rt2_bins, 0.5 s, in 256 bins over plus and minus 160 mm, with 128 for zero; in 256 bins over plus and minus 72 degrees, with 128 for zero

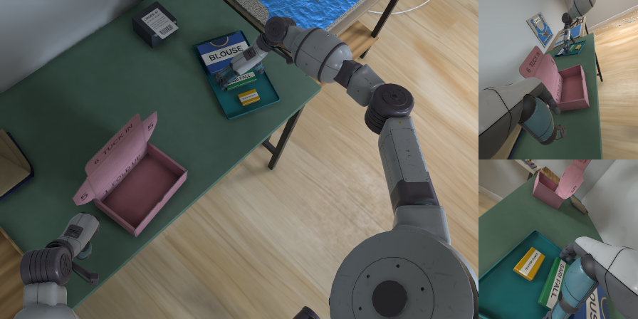R 856 -486 26, 9 -4 -100, 34 94 0, 119, tips 22 -22 146, 30 135 150, 6 137 150. L 705 271 194, 0 0 -100, -55 83 0, 13, tips 21 -35 153, 23 -82 155, 8 -54 93. Base. Camera 312 320 1509, 20 -35 -91, -71 -70 11

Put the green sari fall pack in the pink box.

0 128 128 125 128 128 128 0 128 133 131 128 124 130 129 124 130 128 128 128 128 128 128 227 128 128 128 128 128 128 128 128 128 128 128 128
